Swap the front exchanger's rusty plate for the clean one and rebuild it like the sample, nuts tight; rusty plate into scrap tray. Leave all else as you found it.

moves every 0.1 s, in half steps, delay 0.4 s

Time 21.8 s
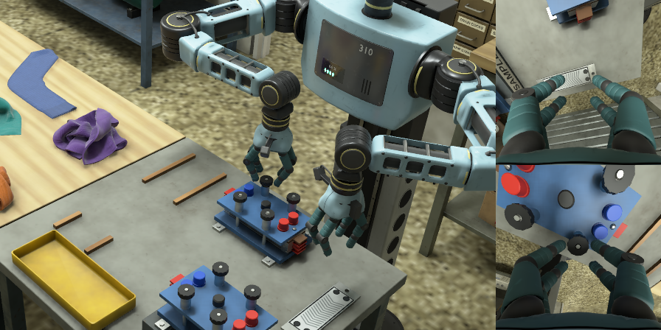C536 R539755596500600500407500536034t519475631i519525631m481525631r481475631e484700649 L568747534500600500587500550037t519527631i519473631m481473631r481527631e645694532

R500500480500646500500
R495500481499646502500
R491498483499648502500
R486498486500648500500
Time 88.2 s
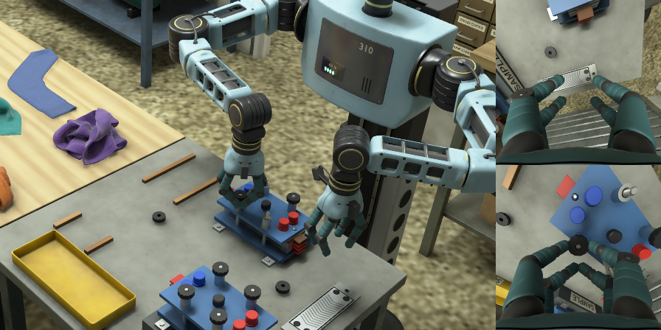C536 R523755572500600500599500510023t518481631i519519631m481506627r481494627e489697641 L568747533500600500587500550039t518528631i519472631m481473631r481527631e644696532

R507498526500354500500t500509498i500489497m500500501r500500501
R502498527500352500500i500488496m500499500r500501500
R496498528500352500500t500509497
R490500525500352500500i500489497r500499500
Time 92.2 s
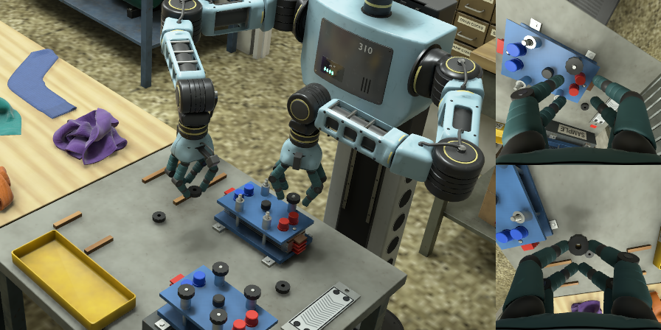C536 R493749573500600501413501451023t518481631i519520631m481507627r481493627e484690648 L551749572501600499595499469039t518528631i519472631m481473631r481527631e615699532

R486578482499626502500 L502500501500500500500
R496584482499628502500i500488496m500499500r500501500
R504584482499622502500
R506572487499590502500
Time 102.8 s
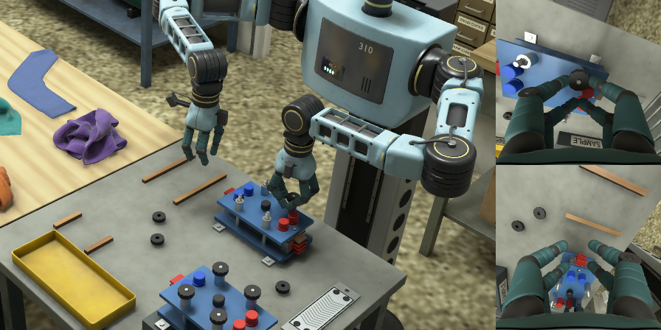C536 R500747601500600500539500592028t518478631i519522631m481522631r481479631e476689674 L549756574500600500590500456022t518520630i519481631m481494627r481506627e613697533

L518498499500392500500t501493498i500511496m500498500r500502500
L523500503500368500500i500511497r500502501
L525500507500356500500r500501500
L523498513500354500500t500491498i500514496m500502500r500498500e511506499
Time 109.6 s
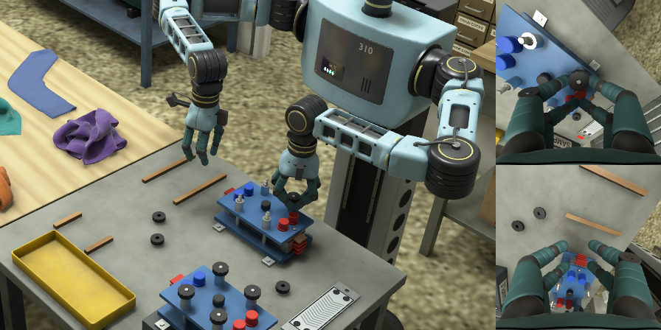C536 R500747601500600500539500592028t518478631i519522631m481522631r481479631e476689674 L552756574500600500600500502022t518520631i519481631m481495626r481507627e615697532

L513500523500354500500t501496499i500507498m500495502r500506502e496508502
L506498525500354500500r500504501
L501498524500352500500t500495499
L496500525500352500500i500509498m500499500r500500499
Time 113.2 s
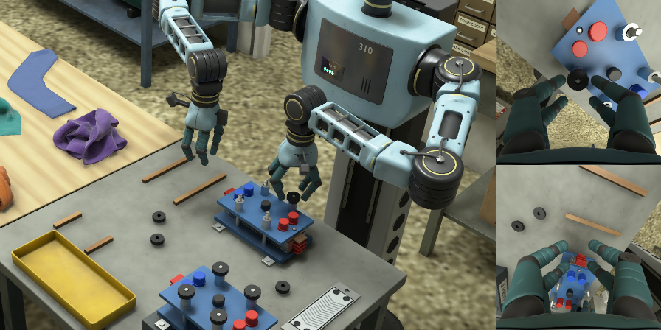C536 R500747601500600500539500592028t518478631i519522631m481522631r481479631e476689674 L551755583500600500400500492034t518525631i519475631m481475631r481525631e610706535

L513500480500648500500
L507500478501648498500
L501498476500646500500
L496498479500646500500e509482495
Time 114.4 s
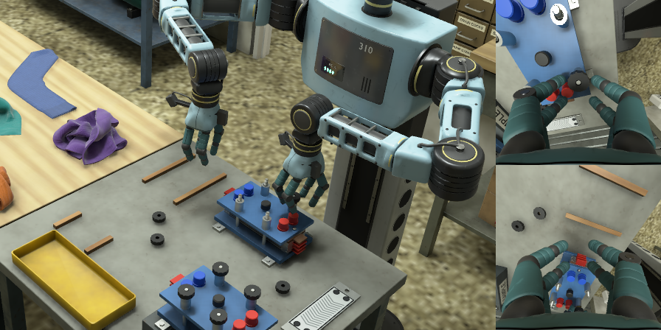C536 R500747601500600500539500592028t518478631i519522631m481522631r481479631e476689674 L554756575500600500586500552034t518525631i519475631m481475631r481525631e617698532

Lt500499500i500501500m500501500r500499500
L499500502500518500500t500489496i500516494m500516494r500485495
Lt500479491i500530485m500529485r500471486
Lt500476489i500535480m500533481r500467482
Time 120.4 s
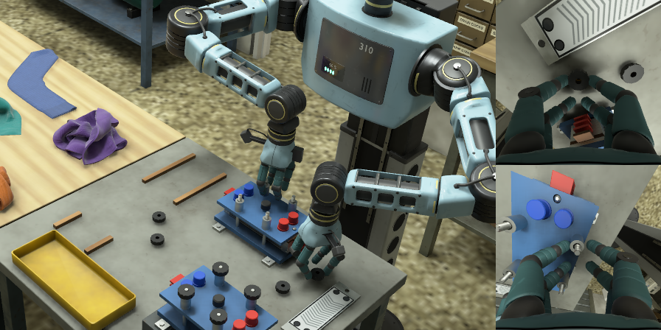C536 R541760590500600500539500592020t518482631i519518631m481518631r481481631e487694643 L563777545501600501405501468024t518520631i519480631m481489629r481512629e638710534

Rt500509496i500486494m500488495r500512495 Lt500505500i500496500m500496500r500504500
Lt500509500i500493500m500488501r500511501
Rt500511496i500485494m500492496r500508496 Lt500507500m500488502r500511502
Rr500506498 Lt500503500i500496500m500490502r500510502
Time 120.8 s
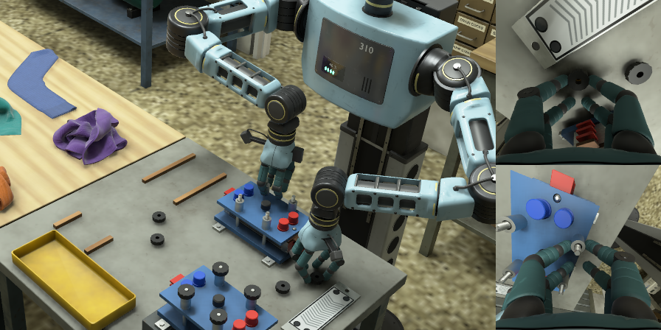C536 R542760590500600500539500592016t518484631i519516631m481514631r481485631e487694643 L564779546500600500404500471025t518520631i519479631m481488629r481513629e638711534

Ri500484494 Li500499500m500493501
Rm500494498r500506498 Lt500499500
Lr500502500
R499498504m500493497r500506497
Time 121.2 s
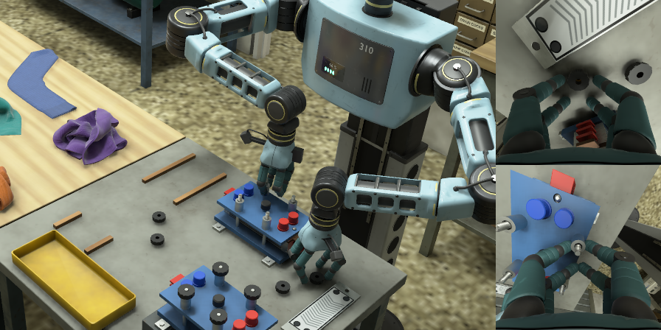C536 R542761590500600500539500592013t518485630i519515631m481506627r481493627e487694643 L564779546500600500404500471039t518528631i519473632m481478630r481522630e638711534

Ri500484493
Lr500501500
hold
Ri500485494m500494498
hold
R499496504 L500496503t500494499i500506499m500504500r500495500
R499480504t501510497m500495497r500505498 L500482503
R499458504t501509497i500486494r500504498 L498462503500498500500t500498500i500502500m500502500r500499500
R499426504i500486495m500496498 L498432503500492500500t500497500i500506499m500505499r500495499
R492404504i500487495m500497498r500503498 L495406503500484500500t500501500i500501500m500500501r500499500
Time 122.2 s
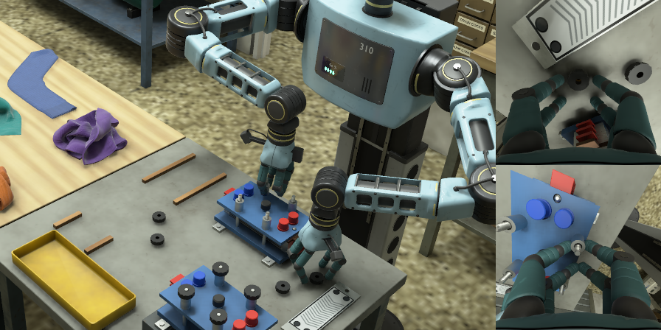C536 R542760590500600500539500592013t518485631i519514631m481506628r481494628e487694643 L564779546500600500404500471039t518528631i519472632m481473631r481527631e638711534

R467410500t500508497i500488495m500497499r500503499 L485390509500468500500t500496499i500507498m500506499r500493498
R437436496 L474386517500454500500t500500501i500499500m500500501r500500501
R406468490m500497499 L452398529501444498500t500500501
R385494488 L431416542500440497500r500503501e412478495
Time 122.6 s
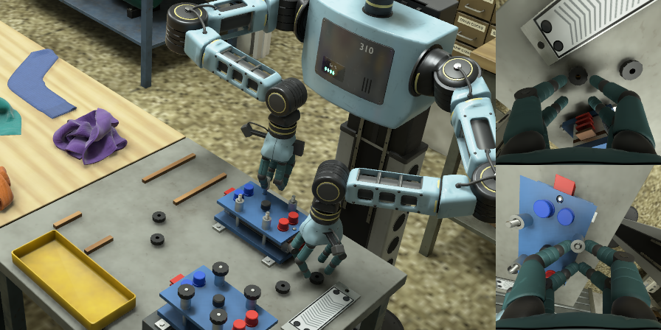C536 R542754590500600500539500592013t519485631i519514631m481506628r481494628e486691643 L563774546500600500405500469030t518523631i519477631m481476631r481523631e638709533

R376512486 L413444556501438498500m500499500
R377528488i500488496m500498499r500502499 L404468564500438500500
R387548488i500489496 L400492569500438500500
R402570489 L405508565500442500500
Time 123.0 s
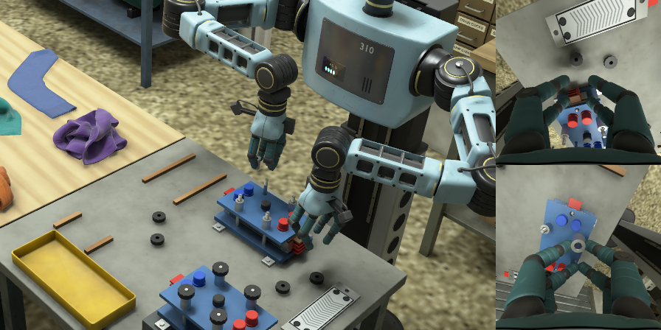C536 R532742589500600500539500592013t519485631i519515631m481506628r481493628e483686649 L559755548499600500415499448026t518522631i519479630m481479631r481521631e634705532

R424594493t500507498 L428538550499454502500
R445608495 L454564533499468502500
R467616497 L479570517500482503500
R484612498 L495558506t500494500i500504501m500505500r500495500
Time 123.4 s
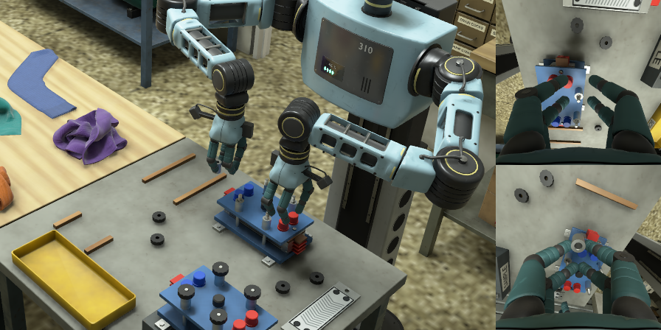C536 R513745587501600500539500592013t519485631i519515631m481507628r481493628e480688657 L545748556500600500436500423028t518522632i519478631m481478631r481522631e615703533

R496592499i500490496m500499499r500501499 L502534501
R502566501t500506498 L504516501t500494499i500504500m500505500r500495500
R502536501i500491497m500500499r500499500 Lt500495500i500506500m500505500r500495500
R503518502t500504498i500493497m500500501 Lt500497499i500504499m500503499r500497499
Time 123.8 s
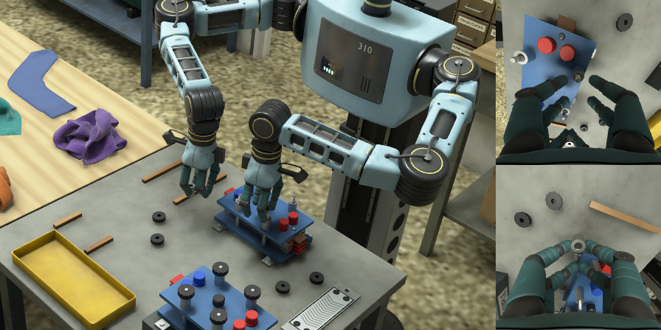C536 R499764585501600500539499592013t519485631i519515631m481507628r481493628e480696658 L532756564501600500460500408028t518522632i519478631m481478631r481522631e604707538

R502504501t500501499i500498499m500500501r500501500 Lt500494498i500508497m500507497r500492497
Rt500499500i500501500m500501500r500499500 Lt500491496i500512495m500511495r500488495
Rt500497500i500503500m500503500r500497500 Lt500490496i500513494m500511495r500488495
Rt500495500i500505500m500505500r500495500 Li500514495m500509497
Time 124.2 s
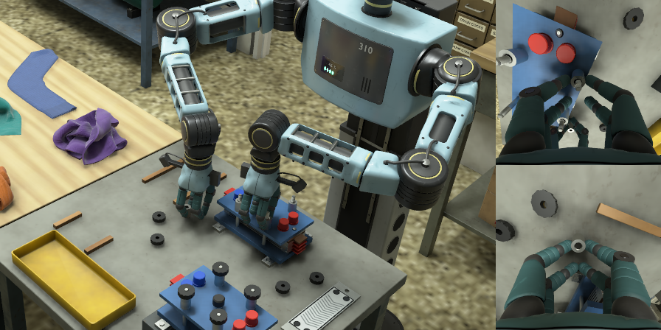C536 R498777585501600500539500592014t519485631i519515631m481507628r481493628e481702657 L532761565500600500461500408018t518516631i519482631m481483631r481517631e604709539

R503498502t500493500i500507500m500510502r500490502 Lt500490496r500495498
Rt500495500i500505500m500510502r500490502 Li500514495
Rt500498500i500502500m500509502r500491502 Lm500505498
Rm500506501 Li500515494r500495498
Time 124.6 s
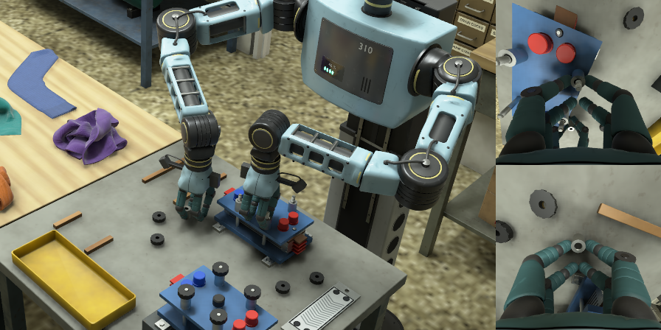C536 R498778585500600500539500592017t519484631i519517631m481508628r481492628e481702657 L532761565500600500461500408013t518514631i519485630m481492627r481507627e604709539

Lt500489496m500505498
R503498500r500498501 Lr500494498
R504498498
Rm500501500
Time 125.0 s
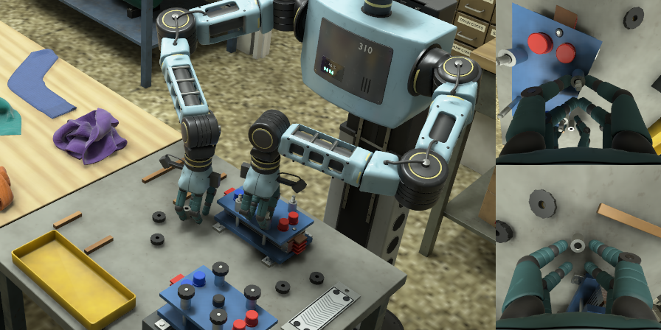C536 R498777585500600500539500592029t519478631i519522631m481518630r481482630e481702657 L532761565500600500461500408013t518514630i519485631m481494627r481506627e605709538

R504498501
hold
hold
hold
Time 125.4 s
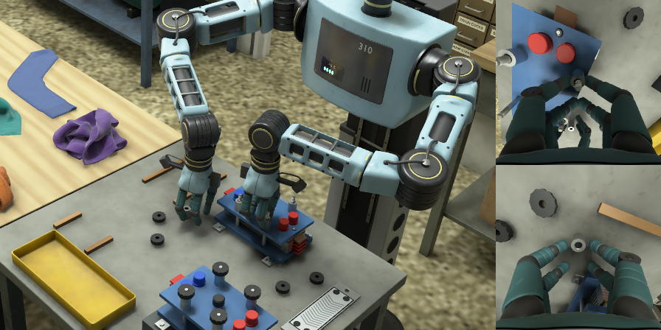C536 R498777585500600500539500592028t519478631i519522631m481521631r481478631e481702657 L532761565500600500461500408013t518514630i519485631m481494628r481506628e605709538

R502480501 L503480500
R502458501500502500500 L503456500
R503424500500508500500 L502422501
R504398498500516500500 L501404496
R515382491500530500500 L494416465t500491497r500496498
R532384482500546500500e503448480 L488448427
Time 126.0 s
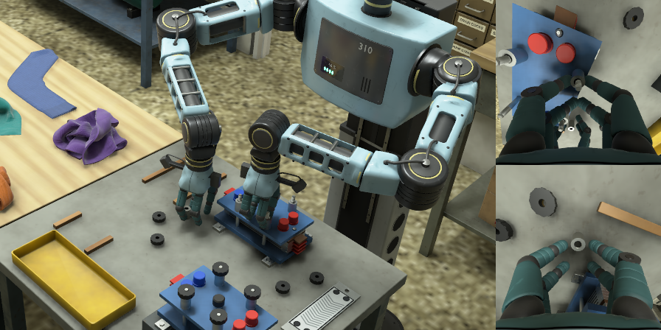C536 R499777585500600500539500592028t519478631i519522631m481522631r481478631e481702657 L532760565500600500461500408013t518514630i519485631m481494628r481506628e605709538

R559406470501554498500 L482486397
R585432460501558498500 L480512383i500514495m500504498
R603464454501560498500 L482542387
R607494454500558500500 L485568402i500513495m500503499r500497499
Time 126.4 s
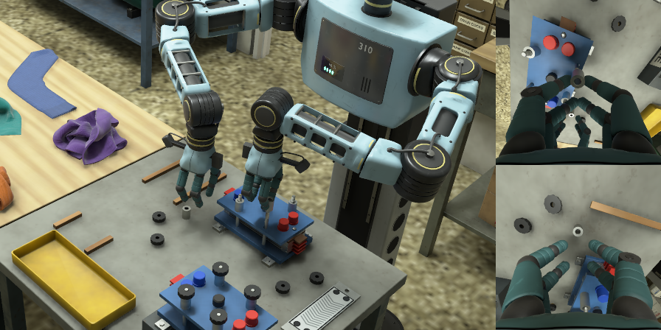C536 R499761584500600499547501588028t519478631i519522631m481522631r481478631e480695658 L532746563499600500461500408013t518514630i519485631m481494628r481506628e603703537

R590532464500550500500 L488594427t500492497
R565562475500538500500 L492610448i500512495m500502499r500498499
R536570487 L495616471
R514560498498510499500t500505500i500495500m500496500r500505500 L498614486t500493498m500502499r500499499
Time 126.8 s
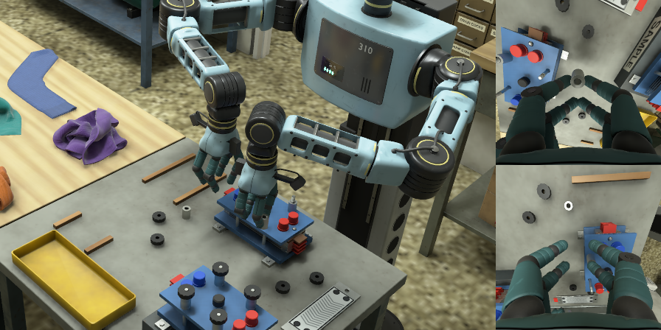C536 R512748578500600499574500567028t519478631i519522631m481522631r481478631e483689649 L528746544500600501461501408013t518514631i519484631m481493628r481506628e604701537

R503536502 L500592497i499511496
Ri500495500m500496500r500505500 L502564501i499512495r500498499
R500502503500500500500t500505500i500495500m500496500r500505500 L502536501
Ri500496500m500496500r500504500 Lt500495498i500509497m500501499r500499499
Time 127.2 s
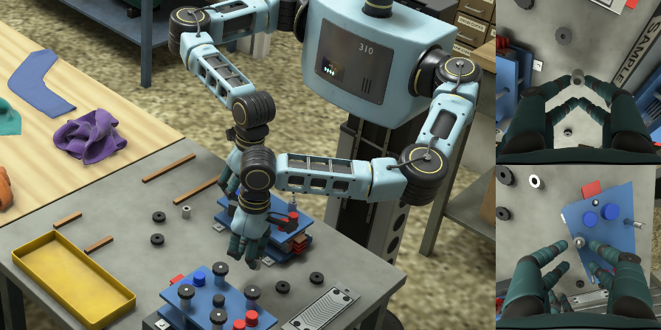C536 R524756572500600500589500546028t519478631i519522631m481522631r481478631e489693640 L526764533500600501461501408013t518514631i519484631m481493628r481506628e603707538

Rt500502500i500499500m500498500r500501500 Lt500498499i500503499m500501500r500499500
Rt500503499i500494498m500495499r500505498 Lt500501500i500499500m500499500r500501500
Rt500507497i500487495m500490496r500511495 Lt500503500i500497500m500497500r500503500
Rt500510495i500483492m500486494r500515493 Lt500505500i500495500m500495500r500505500
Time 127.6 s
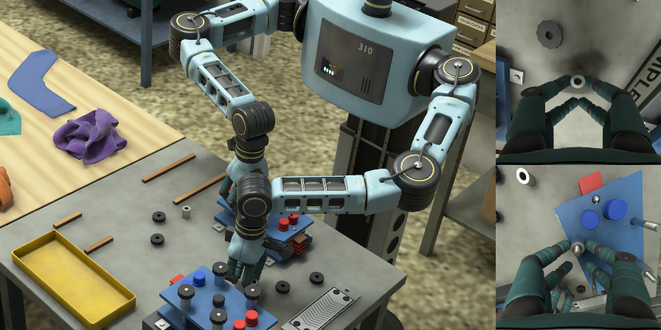C536 R525760572500600500589500545018t519483631i519517631m481518631r481483631e489695640 L526777532500600501461501408013t518514631i519484631m481493628r481507628e602712540

Ri500484493m500489495 Lt500508500i500492500m500490502r500510502
Rt500511496i500483493m500492497r500508497 Lt500505500i500496500m500489503r500511503
Ri500484494 Lm500491503
Li500501500m500494502r500506502
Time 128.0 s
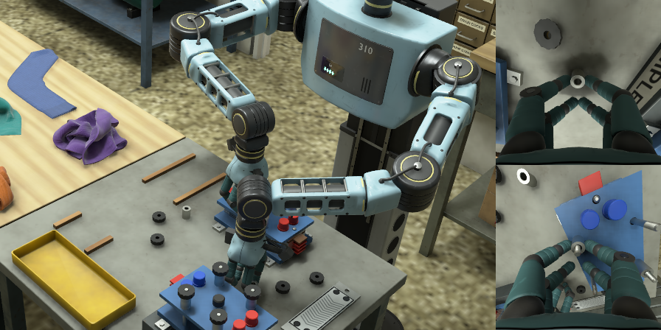C536 R525760572500600500589500545015t519484631i519515631m481512630r481489630e489695640 L526778532500600500461500408017t518516631i519483631m481492628r481508628e602712541

Lm500496501
R502490501
R502472501 Lr500502500
R502442501 L502488504
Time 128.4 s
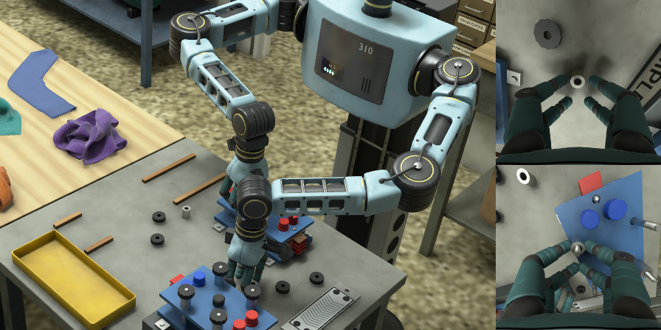C536 R525760572500600500589500545013t519485630i519514631m481507628r481495627e489695640 L526778532500600500461500408029t518522631i519477631m481483630r481517630e602712541

R503412502 L502470504
R486404499 L502444504500504500500
R455422495 L505414507500512500500
R421456487 L510396520500522500500
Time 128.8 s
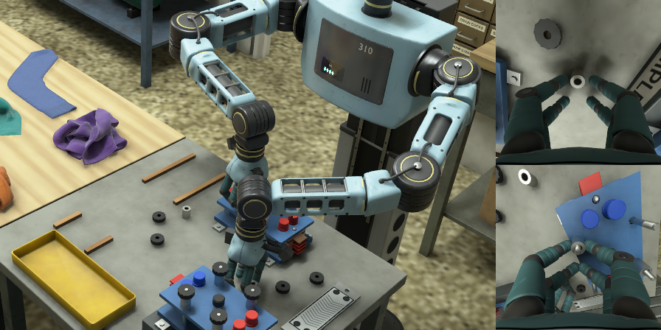C536 R524759572500600500589500545013t519485630i519515631m481507628r481495628e489695640 L526778532500600500461500408028t518522631i519478631m481479631r481521631e602712541

R397490482 L517388536498530499500
R391526480 L527398559498536499500
R401560483 L537414582501538498500
R420588488i500483493 L548440601501538498500
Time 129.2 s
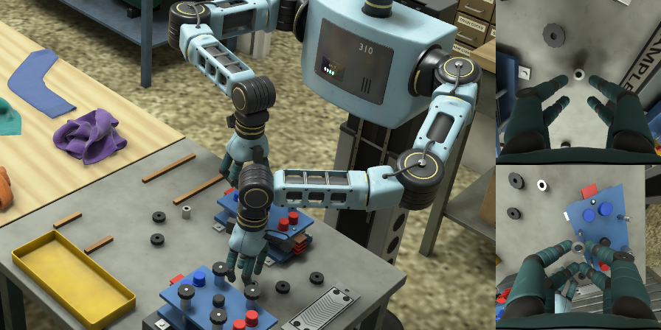C536 R522744572500600500589500545013t519486630i519515631m481507628r481495628e488688641 L526770532500600500458500409028t518522631i519478631m481478631r481522631e603709539

R443608491 L553464613501538498500
R465618496 L556484620501538498500
R481620498 L557496621502538497500
R492606501 L557502621502538497500
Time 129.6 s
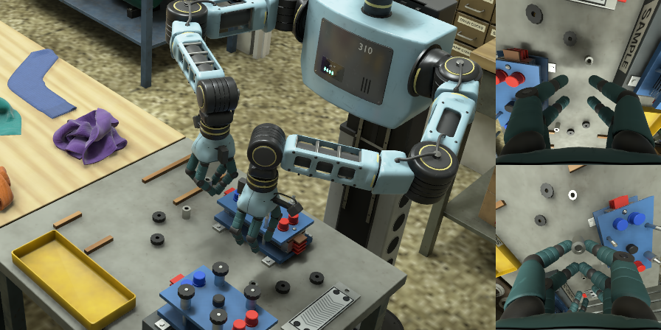C536 R504747568501600500589499545013t519486630i519515631m481507628r481495628e487690643 L530752541499600499441499419028t518522631i519478631m481478631r481522631e607703536

R499580502 L557508621501538498500
R500552503 L550526608501534498500
R503526502 L540552585501526498500
Rt500505499i500491497m500497499r500503499 L526566554503518500500
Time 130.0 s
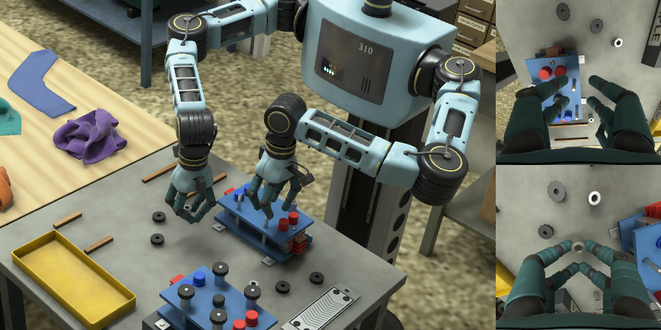C536 R496766566501600501589499545013t519486630i519515631m481507628r481495628e488699642 L539747561499600499425499434028t518522631i519478631m481478631r481522631e610703535

Rt500499500i500499500m500499500r500499500 L515566527
Rt500498500i500502500m500502500r500498500 L507546511
R502498501t500496500i500505500m500504500r500496500 L503524502
Rt500494500i500507500m500509501r500490501
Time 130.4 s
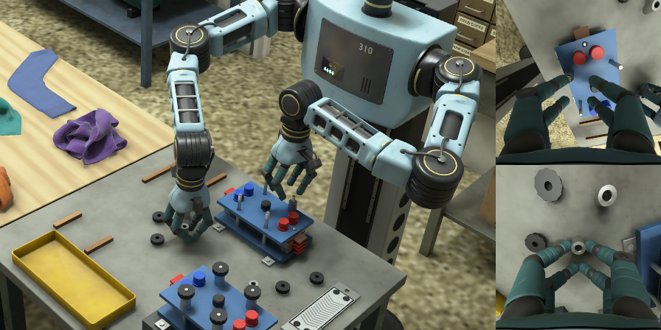C536 R495777567500600500589500545013t519486630i519515631m481507628r481495628e490704641 L548751579499600499413499451028t518522631i519478631m481478631r481522631e609706536

Rt500494500m500511502r500488502
Rt500497500m500510502r500489503 Lt500495500i500505500m500505500r500495500
Rr500493502
Rm500504501r500495501 Lt500495500m500505500r500495500
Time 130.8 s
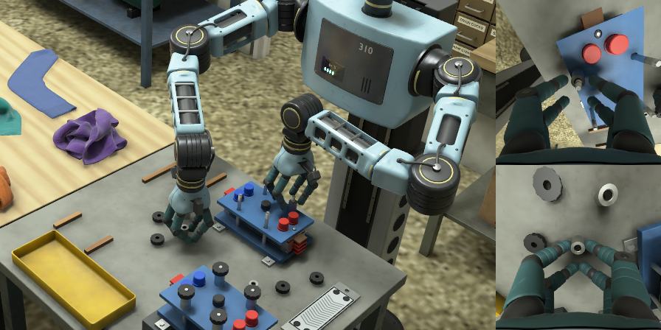C536 R495777566500600500589500545017t519483631i519516631m481508628r481493628e490704641 L549760583500600500411500455028t518522631i519478631m481478631r481522631e610710537

Lt500495500i500505500m500505500r500495500
Lt500498499i500502499m500502499r500498499
Lt500495498i500508497m500508497r500493497
Rm500501500 Lt500492497i500513495m500513495r500488495
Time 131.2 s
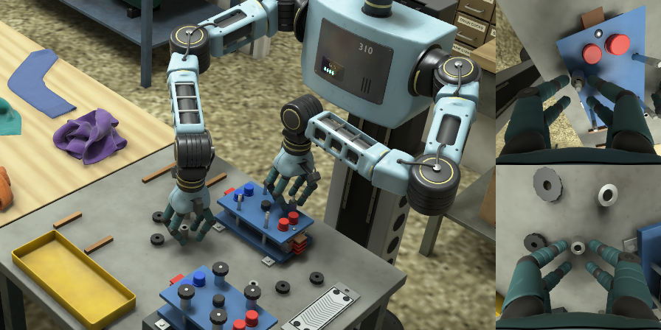C536 R495777567500600500589500545029t519478631i519522631m481519630r481481630e490704641 L549761583500600500411500455022t518519631i519481631m481481631r481519631e610711537

Lt500490496i500516494m500515494r500485494
Lr500489496
Lt500490496i500515494
hold
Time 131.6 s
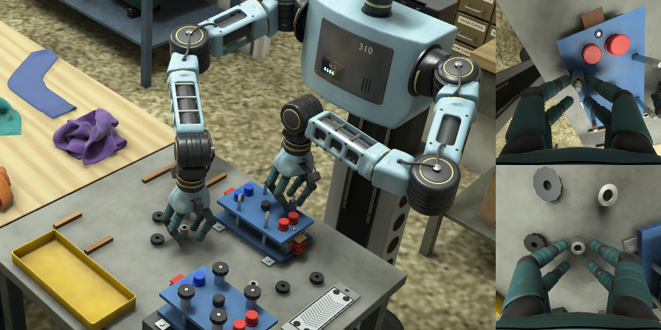C536 R495777566500600500589500545029t519478631i519522631m481521631r481478631e490704641 L549761583500600500411500455016t518516631i519484631m481486630r481515630e610711537

hold
R502482501 L500480503
R502460501500498500500 L500454503
R505428504500490500500 L500418503
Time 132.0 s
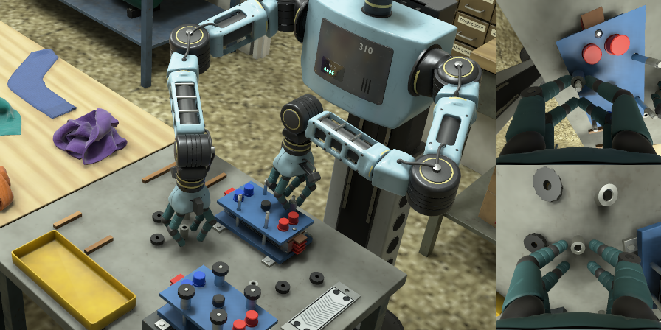C536 R495777566500600500589500545029t519478631i519522631m481522631r481478631e490704641 L549761583499600500411500455013t518514630i519485630m481494627r481507627e610711537

R511404506500480500500t500499500m500501500r500499500 L507398498e490444490
R527390508500464500500 L533420470498492499500e533450478
R546390513500452500500 L564458441500486497500
R574406515500446500500 L588494417501480498500
R596426520500444500500 L599516410501478498500
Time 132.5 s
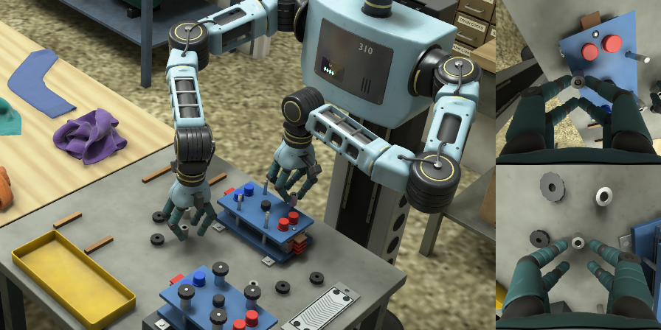C536 R495774566500600500589500546029t519478631i519522631m481522631r481478631e488701642 L549756583499600500411500454013t518514630i519485630m481494627r481506627e609708536

R615452525503442500500 L596536413500476500500
R623474528503440500500 L589558420498476499500
R626490531501440498500e518492471 L572582434498476499500
R626500531501442498500e520496468 L555602449500478497500
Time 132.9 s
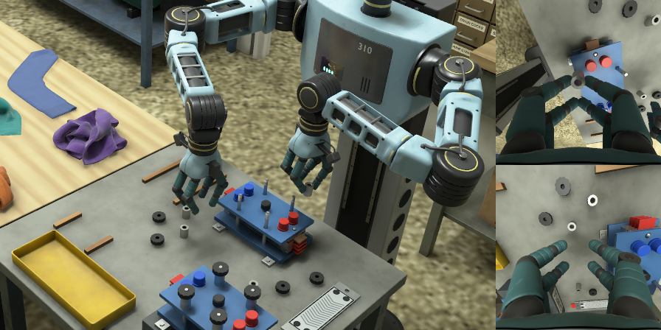C536 R502753568500600499574501567030t519477631i519522631m481523631r481477631e486693644 L557744574500600500414500449013t518514630i519485630m481494627r481506627e620701532

R617512529501446498500e524502466 L534616466498478499500
R604526526501452498500 L520616480498480499500
R569538519501468498500 L509596492498486499500
R534542512 L504568498498492499500
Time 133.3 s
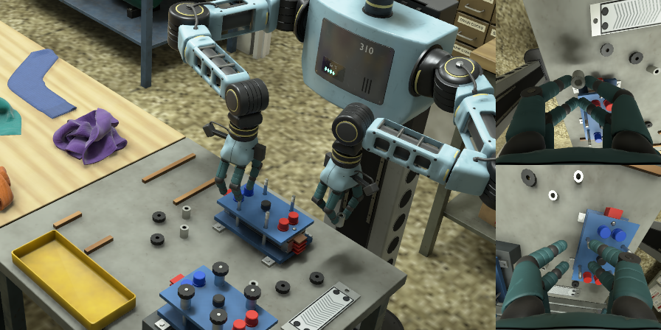C536 R523747572499600499546501589030t519477631i519522631m481523631r481477631e488690641 L573753560499600501422500437013t518514630i519485630m481494627r481506627e645702533

R508530506500494497500 L500538503
L498516503499498502500t500493498i500512496m500505498r500495498
R500504503 Lt500498499i500504498m500502499r500498499
L500498503t500501500i500499500m500499500r500501500
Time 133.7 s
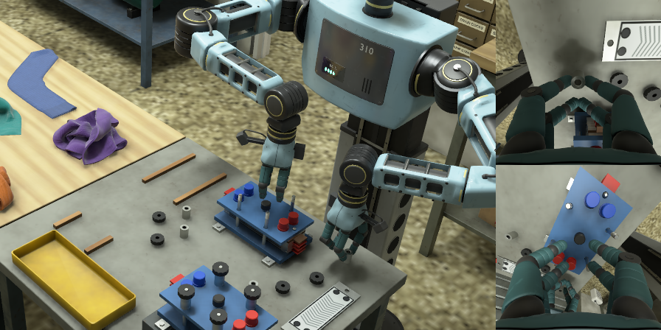C536 R541751576499600500519500598030t519477631i519522631m481523631r481477631e492691635 L578773555500600501431501428013t518514630i519485630m481494627r481506627e651707535

Lt500503500i500497500m500497500r500503500
Lt500505500i500495500m500495500r500505500
Lt500506500i500493500m500490502r500510502
Li500496501m500489503r500511503
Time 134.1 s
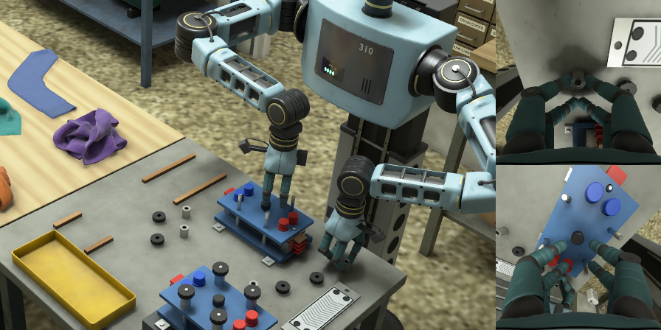C536 R542755577501600500516500599030t519477631i519522631m481523631r481477631e492693635 L578778555500600500432500427014t518515630i519485630m481494628r481507628e650709536

Lm500490503r500509503
Lm500493502r500506502
Lt500500501r500504501
R498498503
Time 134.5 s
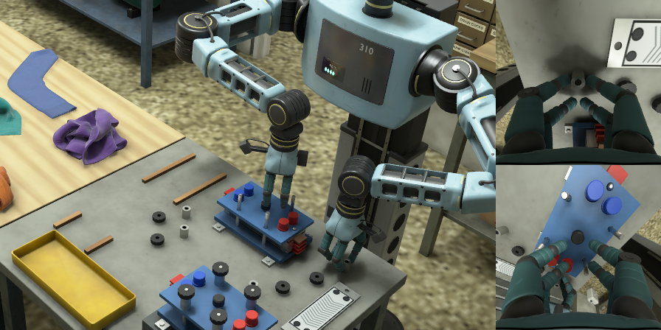C536 R542755577501600500516500599030t519477631i519522631m481523631r481477631e493693635 L578778555500600500432500427023t518520630i519480630m481489628r481511628e651709536

hold
Lm500499500
R499500504
hold
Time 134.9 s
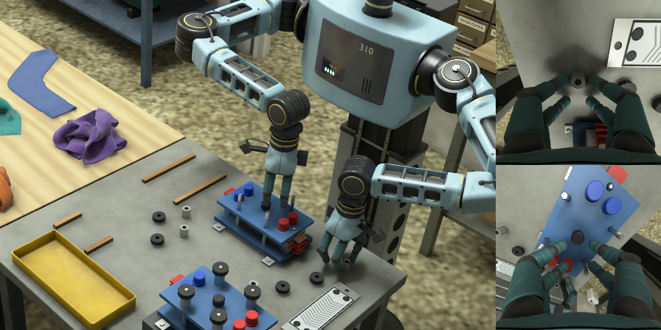C536 R542755577501600500516500599030t519477631i519522631m481523631r481477631e493693635 L578778555500600500432500427028t518522631i519478631m481480631r481520631e651709536

hold
R499512502 L500480503
R497526500500502503500 L500458503500502500500
R499534502 L498424499500510500500
R500530503499500502500t500505500i500493499m500495500r500505500 L497400495500520500500t500505500i500495500m500494500r500506500e499460492
